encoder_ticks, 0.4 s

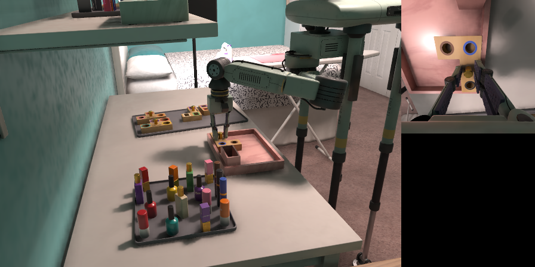R joints -76 96 77 123 -103 -97 48, 605 94 858, 0 -1 -100, 99 -11 0, 26. Torso joints 587. Base. Camera 966 1161 1344, -24 -89 -39, -96 27 -4
1179,3144,2927,3452,881,946,2591,26,587,0,0,2048

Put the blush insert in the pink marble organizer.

1186,3175,2887,3431,835,926,2593,26,587,0,0,2048
